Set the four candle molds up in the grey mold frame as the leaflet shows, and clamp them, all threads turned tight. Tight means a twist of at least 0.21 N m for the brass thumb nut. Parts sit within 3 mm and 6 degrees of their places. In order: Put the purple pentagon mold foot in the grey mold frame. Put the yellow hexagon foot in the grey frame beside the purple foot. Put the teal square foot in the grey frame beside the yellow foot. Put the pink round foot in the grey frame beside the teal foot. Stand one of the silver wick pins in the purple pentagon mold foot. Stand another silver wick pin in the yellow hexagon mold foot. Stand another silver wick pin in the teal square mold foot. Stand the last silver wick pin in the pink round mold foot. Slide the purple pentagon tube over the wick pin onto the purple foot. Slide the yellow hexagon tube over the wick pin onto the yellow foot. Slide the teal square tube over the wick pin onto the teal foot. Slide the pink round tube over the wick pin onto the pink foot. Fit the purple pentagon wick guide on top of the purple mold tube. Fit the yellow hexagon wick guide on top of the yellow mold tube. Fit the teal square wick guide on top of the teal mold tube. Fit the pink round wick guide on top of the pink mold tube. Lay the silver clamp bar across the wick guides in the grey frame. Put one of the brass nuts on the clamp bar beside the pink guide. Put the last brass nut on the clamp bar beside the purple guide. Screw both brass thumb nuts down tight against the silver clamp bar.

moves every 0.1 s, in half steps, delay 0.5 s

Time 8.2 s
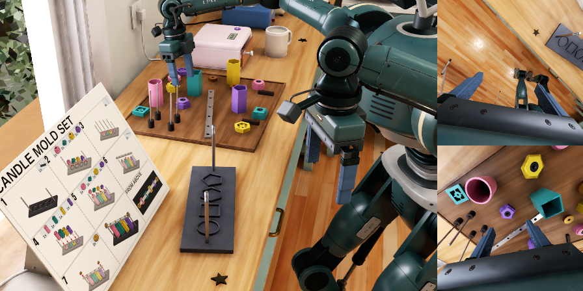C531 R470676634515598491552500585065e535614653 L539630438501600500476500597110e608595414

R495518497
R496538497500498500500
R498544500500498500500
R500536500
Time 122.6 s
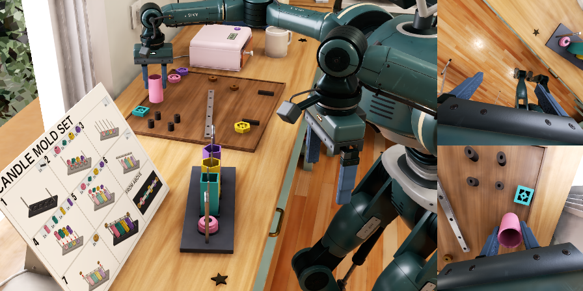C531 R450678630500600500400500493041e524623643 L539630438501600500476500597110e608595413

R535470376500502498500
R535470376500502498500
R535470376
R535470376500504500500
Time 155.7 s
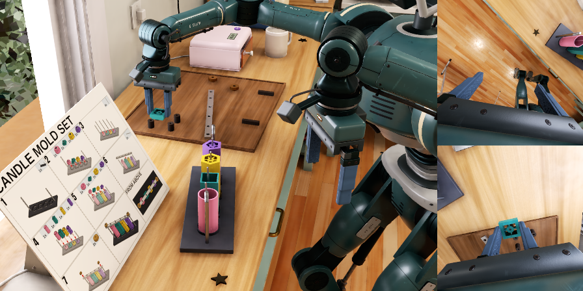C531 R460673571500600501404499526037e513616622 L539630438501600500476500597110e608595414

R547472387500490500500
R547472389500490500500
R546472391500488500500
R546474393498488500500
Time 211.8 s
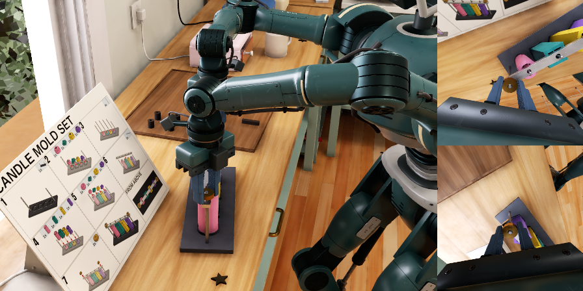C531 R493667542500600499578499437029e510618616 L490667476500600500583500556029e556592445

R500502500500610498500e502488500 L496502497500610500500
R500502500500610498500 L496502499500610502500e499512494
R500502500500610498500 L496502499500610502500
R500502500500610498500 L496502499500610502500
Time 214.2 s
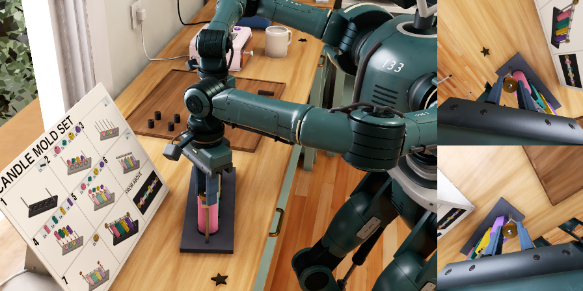C531 R493668542501600499578500563029e512607615 L490667476500600500464500593029e554611436

hold
R500500500500500500510 L498500498500500500510
R500498500500498500508 L498498498500498500508
R500498500500490498500 L498498498500490500500
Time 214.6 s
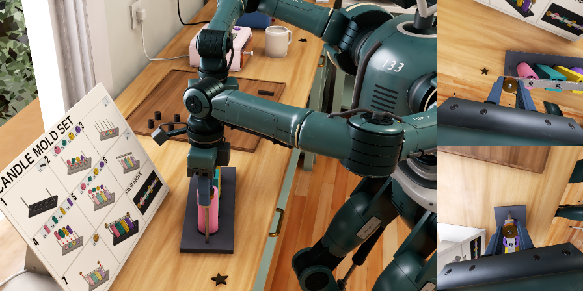C531 R493668542500600499600500508029e513604615 L490667476500600500522500598029e554612436

R500498500500452498500 L500498500500452500500e502488502
R500500500500412500500 L502498502500412500500
R500500500500396502500 L500500502500394500500
R500500500500392502500 L500500500502392500500
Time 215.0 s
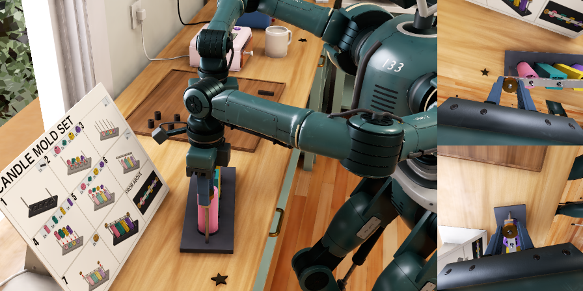C531 R493668542500600499600500508037e513604615 L490667476500600500522500598039e554612436

R500500500500390502500 L500500500502390500500
R500500500500390502500 L500500500500390500500e504484503
R500500500500390500500 L500500500500392500500
R500500500500390500500e498508500 L500500500500390500500
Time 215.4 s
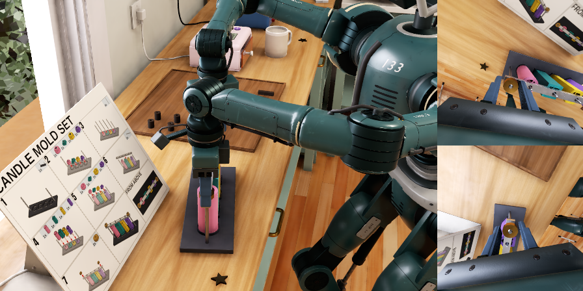C531 R493667542501600499587500550037e513607615 L490667476500600500478500598037e554610436

R500500500498390502500 L500502500500390500500
R500500500498390502500 L500500500502390500500
R500500500500390500500 L502498502502390500500
R498500500500390502500 L500500500500390500500
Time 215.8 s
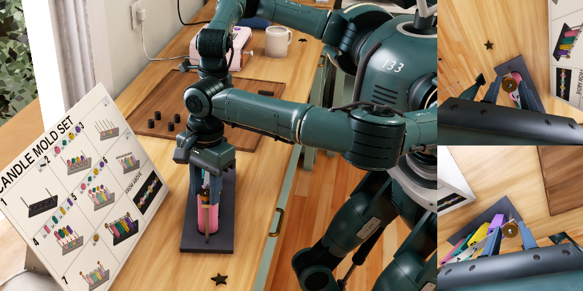C531 R493667542500600499523501597037e512610615 L490667476500600500414500551037e555608437

R500500500500390502500e500504500 L500500500500390500500e501484506
R500502502500392502500 L500500500500390500500
R500500500500390502500 L500500500500390500500
R500500500500390500500 L500500500502390500500
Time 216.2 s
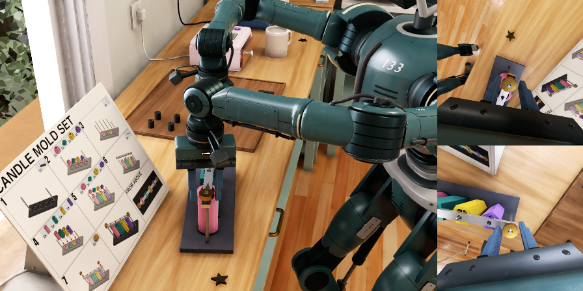C531 R493667543501600499444502583037e511612616 L490667476500600500404500471037e555606437

R500500500500392500500 L500500500502392500500e503480507
R500500500500390502500 L500500500500390500500
R500500500500390502500 L500500500500390500500
R500500500500392500500e500500500 L500500500500392500500
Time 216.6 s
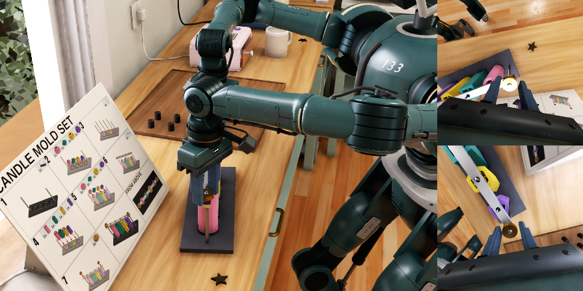C531 R493667542500600499401501516037e511614616 L490667476500600500456500410037e555603438

R500500500500390500500 L500500500500392498500
R500500500500390500500 L500500502502390500500
R500500500500390500500 L500500500500390500500
R500500500500390502500 L502500500500390498500
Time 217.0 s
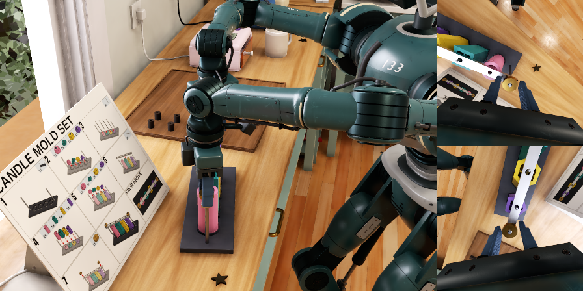C531 R493667542500600499422500438037e511616616 L490667476500600500536500407037e556599440

R500500500498390502500 L500500500500390500500e501478515
R500500500500392500500 L500500500500390500500
R500500500500390500500 L500498500500390500500
R500500498500398502483e500502500 L500500500502398500483
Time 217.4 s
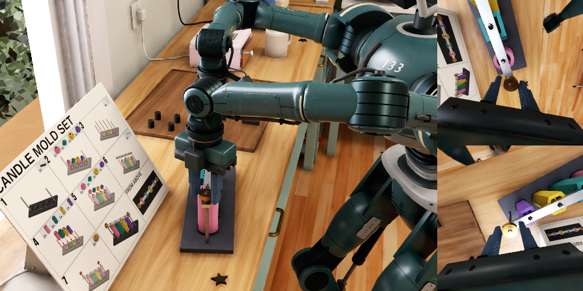C531 R493667542501600499502499400037e510617616 L490667476500600500596500472037e556596441

R500500500500436502500 L500500502500438500500
R500500500500486500500 L500500500500486500500
R500500500500544498500 L500500500500544500500
R500500500500588498500 L500500500500588500500
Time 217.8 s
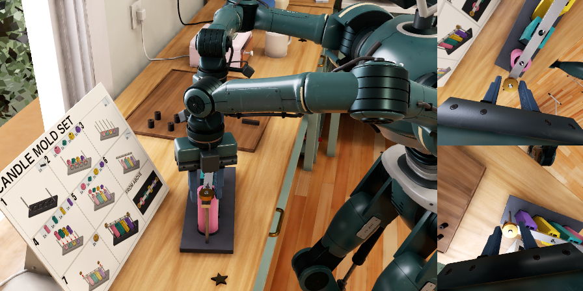C531 R493667542501600499575499433037e510619615 L490667476500600500586500552037e556592444

R500500500500606498500 L498500498500606500500
R500500500500610498500 L498500498500610500500e498514489
R500500500500610498500 L498500498500610500500
R500500500500610498500e502486500 L498500498500610502500
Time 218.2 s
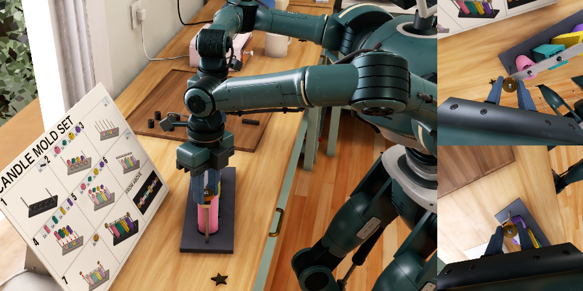C531 R493667542501600499583499444029e510619615 L490667476500600500578500563029e556592445

R500500500500610498500 L496500497500610502500
R500500500500610498500 L496498497500610502500
R500500500500610498500 L496498497500610502500
R500500500500610498500 L495498497500608502500
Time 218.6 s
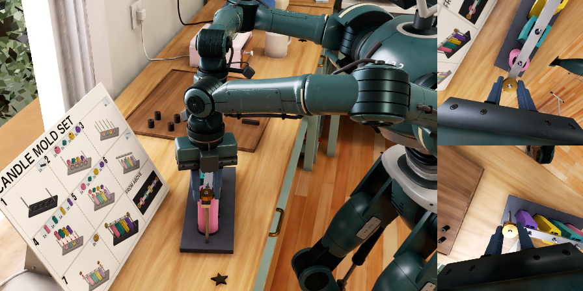C531 R493667542501600499517499402029e510618616 L490667476500600500599500487029e556595442

R500498500500610498500 L494498499500608502500
R500498500500610498500 L494498499500610502500e499510496
R500498498500608498500 L494498499500610502500
R500498498500610498500e501484494 L494498499500610502500
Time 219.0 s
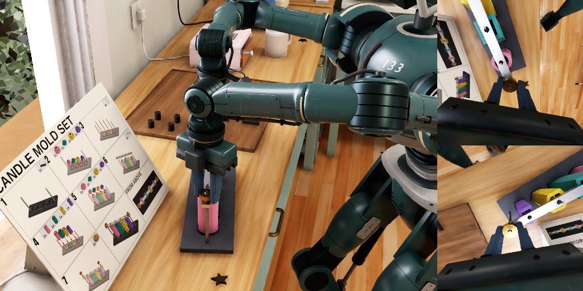C531 R493667542501600499448499415029e511616616 L490667476501600500566500425029e556600440

R500498498500610498500 L494498499500610502500
R498498498500610498500 L494498501502608502500
R498498498500610498500 L494498501502608502500
R498498500500610498500 L496498501502610502500e501506496
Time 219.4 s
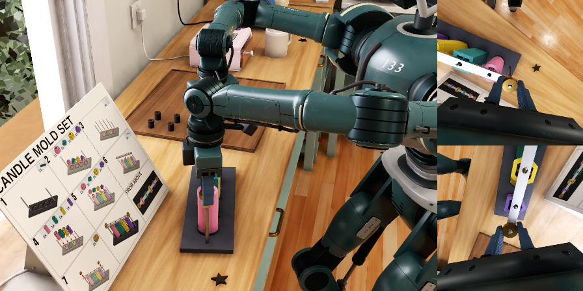C531 R493667543500600499401500490029e511615616 L490667476501600500480500402029e555603438

R498498500498608498500 L496498501500610502500
R498498500498610498500e502486498 L496498501500610502500
R498498500500610498500 L496498501500610502500
R498498500500610500500 L498498502500610502500
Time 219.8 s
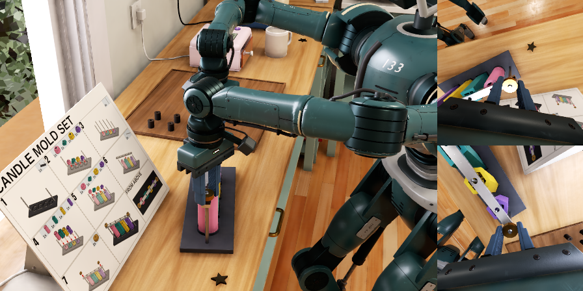C531 R493667543500600499419501558029e511612616 L490667476501600500421501439029e555606437

R498498500500610500500 L498498502500610500500
R498498500500610500500 L498498502500610500500
R498498500500610498500e505482497 L498498500500610500500e500504498
R498498500500610498500 L498496500500610500500
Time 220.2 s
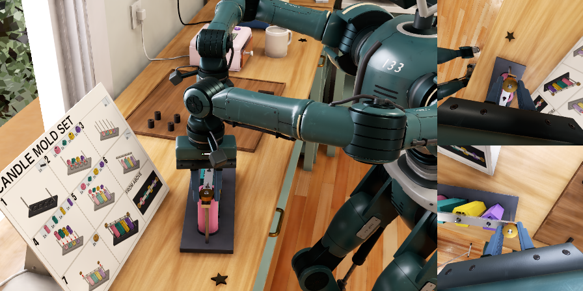C531 R493667542501600499487501599029e512610615 L490667476500600500401501517029e555608436

R498498500500610498500 L498496500500610500500
R498498500502602498500 L500496500500602500500
R500498502502564498500 L500496498500564500500
R500498500500524500500
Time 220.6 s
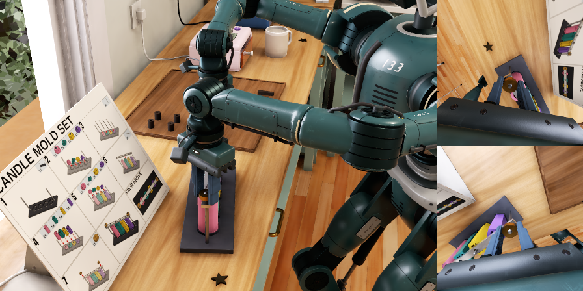C531 R493668542501600499564501577029e512607615 L490667476500600500445500584029e554610436

hold
L498496498
hold
hold
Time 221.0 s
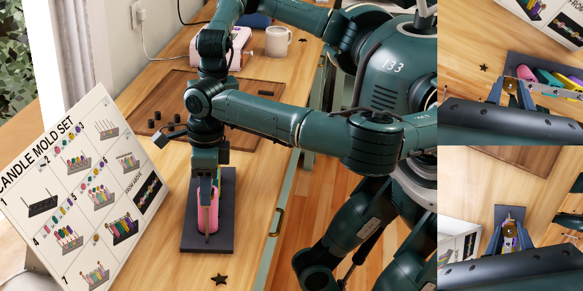C531 R493668542501600499600499510029e513605615 L490667476500600500521500598029e554612436

hold
R500496500
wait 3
R500496500500498500510 L498496498500498500510
R500496500500490500508 L498496498500490500508
R502498502500454500500 L502500500500452500500
R500502502500414500500 L502502500500414500500e502492500
R500502500500394500500 L500502500500394500500
